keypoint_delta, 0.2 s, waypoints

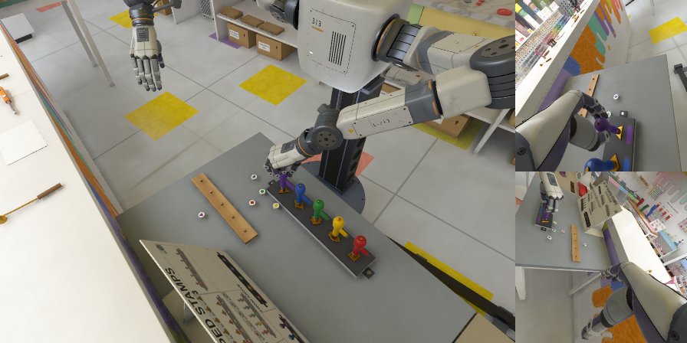R -327 526 827, 0 100 0, 7 0 -100, 96, tips 15 -12 123, 21 106 124, 4 106 125, -13 107 122, -28 104 102. L 40 677 551, 1 100 0, 97 -1 -24, 19, tips 16 -30 124, 24 -63 125, 6 -66 125, -10 -42 56, -22 -42 51. Base. Camera 1638, -4 77 63, 100 5 0

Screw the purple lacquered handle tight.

R500499499500500499500500499r500500500 L501501499481501495517501504t500485496i499507498m500507497r500500500l500500500 B500500500
